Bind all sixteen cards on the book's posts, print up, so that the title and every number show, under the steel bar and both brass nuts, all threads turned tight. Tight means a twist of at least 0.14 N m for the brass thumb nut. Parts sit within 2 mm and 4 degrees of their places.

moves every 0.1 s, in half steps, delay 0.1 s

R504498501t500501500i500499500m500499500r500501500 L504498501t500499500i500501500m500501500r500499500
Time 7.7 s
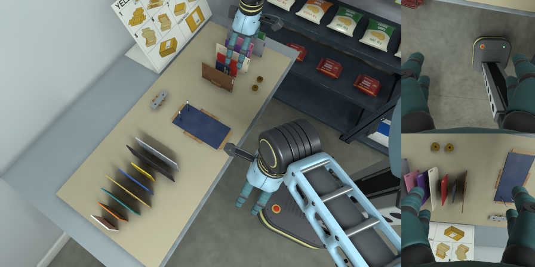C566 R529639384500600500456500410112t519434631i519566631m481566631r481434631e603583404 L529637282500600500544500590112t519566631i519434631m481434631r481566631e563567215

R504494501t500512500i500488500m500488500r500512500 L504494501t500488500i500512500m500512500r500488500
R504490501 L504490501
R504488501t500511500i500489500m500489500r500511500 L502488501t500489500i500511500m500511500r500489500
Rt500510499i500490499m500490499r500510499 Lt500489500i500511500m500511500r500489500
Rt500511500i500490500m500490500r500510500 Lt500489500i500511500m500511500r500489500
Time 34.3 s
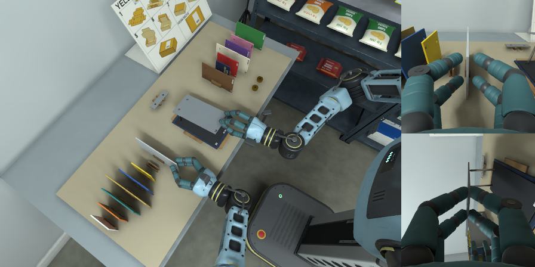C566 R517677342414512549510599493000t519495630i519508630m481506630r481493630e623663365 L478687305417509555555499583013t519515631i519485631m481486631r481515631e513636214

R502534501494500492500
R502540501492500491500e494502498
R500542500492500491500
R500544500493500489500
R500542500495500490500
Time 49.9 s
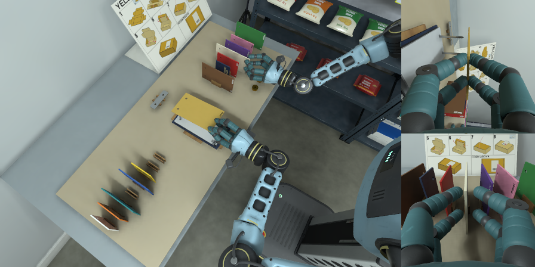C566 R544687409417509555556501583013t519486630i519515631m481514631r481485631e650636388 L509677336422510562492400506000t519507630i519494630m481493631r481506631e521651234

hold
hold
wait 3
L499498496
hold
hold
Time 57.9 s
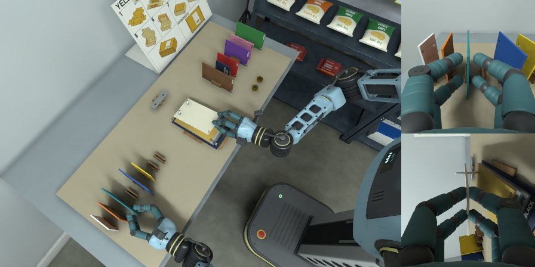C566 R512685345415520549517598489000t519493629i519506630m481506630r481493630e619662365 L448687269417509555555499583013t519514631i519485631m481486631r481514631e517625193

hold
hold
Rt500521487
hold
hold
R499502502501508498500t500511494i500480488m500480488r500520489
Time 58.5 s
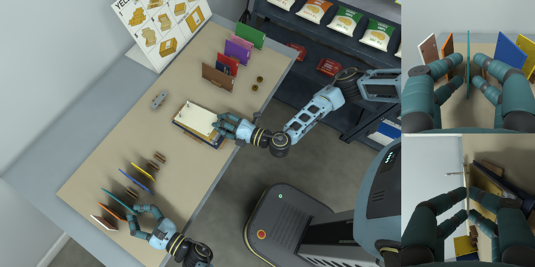C566 R512689345416524548520597487000t519493629i519506630m481506630r481493630e618662365 L448687269417509555555499583013t519514631i519485631m481486631r481514631e517625193

R499504502501516496500t500501500i500501500m500501500r500501500
R503506497502522494500t500498500i500502500m500502500r500498500
R511504493501524496500t500496500i500504500m500504500r500496500
R519502487501524498500
R526500483501524498500
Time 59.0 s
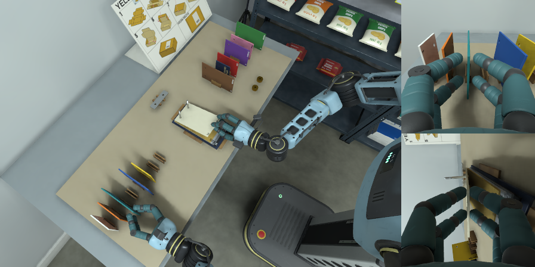C566 R512690345421525556521597486003t519491630i519509631m481509631r481491630e616663361 L448687269417509555555499583013t519514631i519485631m481486631r481514631e517625193

R529500480500524500500t500501500
R531498480501522498500t500501500r500499500
R540490493506518494500i500502500m500501500
R548480508515510486500t500498500i500503500m500502500r500498500
R558470535527498475500t500497501m500503500
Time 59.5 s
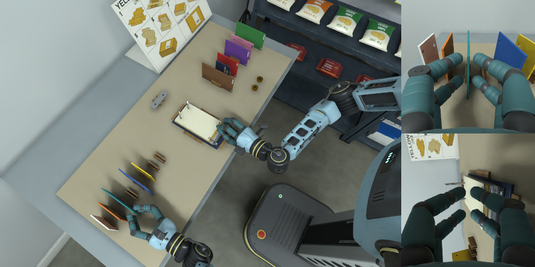C566 R517690342430526567520597483005t519490629i519511630m481511631r481489630e614666355 L448687269417509555555499583013t519514631i519485631m481486631r481514631e517625193

R563466555540488466500i500503501r500497501
R554474569552482460500
R540486573562478456500t500498501
R527496575569476454500
R523502574569476452500
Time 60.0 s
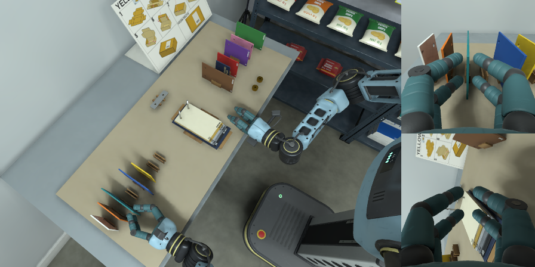C566 R527685352431523569540591510012t519487631i519514631m481514631r481486631e621662366 L449687269417509555556499583013t519514631i519485631m481486631r481514631e517625193

R521504574569476452500
R523504574569476454500
R523504574569474454500
R521504574569474454500e535444550
R521502574569474454500e533440548
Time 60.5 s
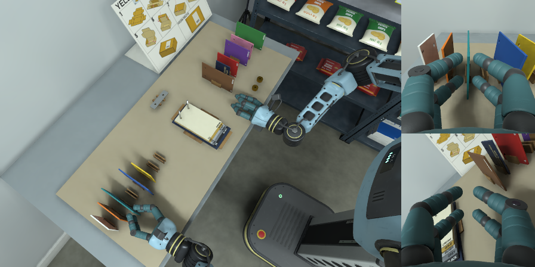C566 R531685366425513565559559556013t519485631i519514631m481514631r481486631e627653377 L449687269417509555555499583013t519514631i519485631m481486631r481514631e517625193

R519502575568476456500
R511502574563478459500
R499504571553482464500
R481504561537486476500
R468504549
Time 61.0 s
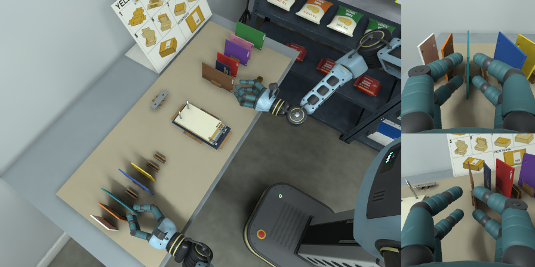C566 R533686380418508557558510581013t519485631i519514631m481514631r481486631e633643385 L449687269417509555556499583013t519514631i519485631m481486631r481514631e517625193

R472502531
R483500516
R494500505
hold
hold
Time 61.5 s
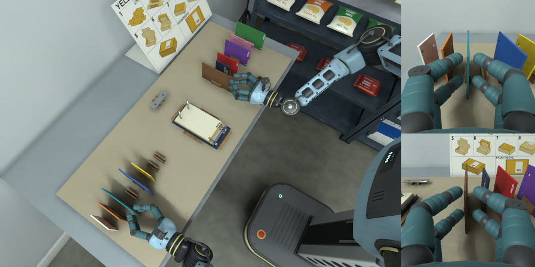C566 R528687386417508555555500583013t519485631i519514631m481514631r481486631e632641386 L448687269417509555555499583013t519514631i519485631m481486631r481514631e517625193

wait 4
R501500498
hold
hold
hold
R500498500t500505500i500494500m500496501r500505500
hold
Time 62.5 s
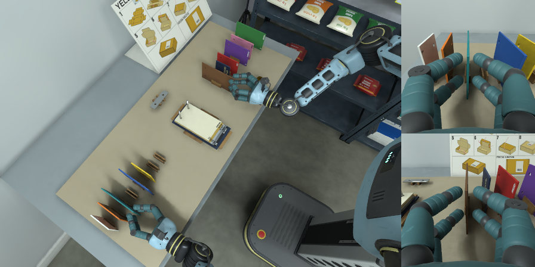C566 R528687386417508555555500583013t519485631i519514631m481514631r481486631e631641385 L449687269417509555555499583013t519514631i519485631m481486631r481514631e517625193

Rt500505500m500496500r500505500
Rt500505500i500494500m500495500r500505500
Rt500505500i500494500m500494500r500505500
R502496499t500503500i500499500r500501500
R502492499t500505498i500491496m500493497r500508497
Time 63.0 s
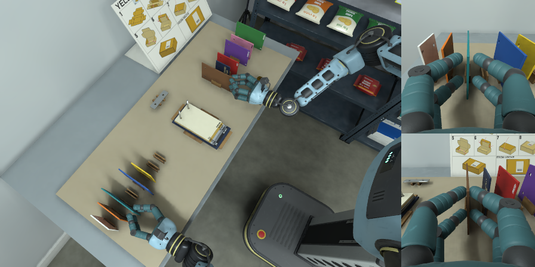C566 R528687386417508555555500583000t519492632i519508632m481508632r481491632e631641385 L449687269417509555555499583013t519514631i519485631m481486631r481514631e517625193

R502484501t500515491i500476485m500478486r500523486
R502462501t500524484i500463473m500467475r500536474
R502438501t500526482i500461469m500464471r500538470
R502408501t500525484i500462470m500465472r500537471
R501388498
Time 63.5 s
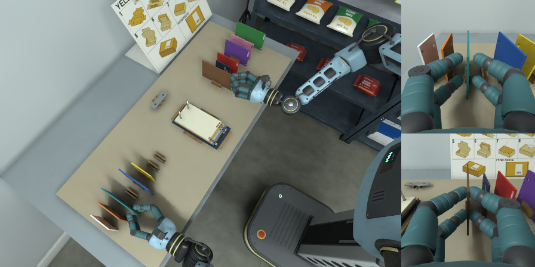C566 R528682386417508555555500583000t519494630i519507631m481506630r481493630e633639386 L449687269417509555555499583013t519514631i519485631m481486631r481514631e517625193

R498376493492500506500
R495382482482502511500
R489416467464502522500
R483458453450504533500e478506497
R480492444438504539500
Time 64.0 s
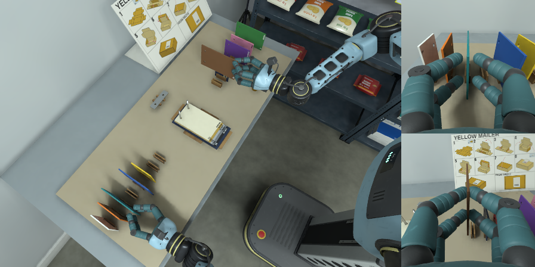C566 R527661384417509555556509583000t519494630i519507631m481506630r481493630e636632390 L449687269417509555555499583013t519514631i519485631m481486631r481514631e517625193

R477510439433504542500
R477516439431504541500
R478518437430504543500
R480518437430504543500
R480518437430504543500
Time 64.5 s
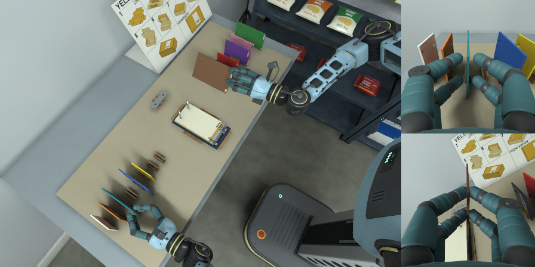C566 R522662373416511553549557566000t519494630i519507631m481506630r481493630e630638387 L449687269417509555555499583013t519514631i519485631m481486631r481514631e517625193

R480518437431504541500
R477518439431504541500
R478518437428504543500
R478520437431504541500
R476532436436504537500
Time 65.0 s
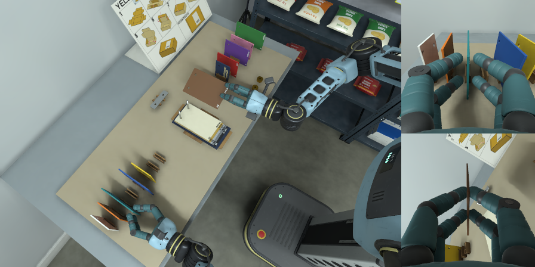C566 R518665360414511550528592528000t519494630i519507631m481506630r481493630e625649380 L449687269417509555555499583013t519514631i519485631m481486631r481514631e517625193

R474544435446504532500
R474556442464502522500e466540448
R477556451
R485542468
hold
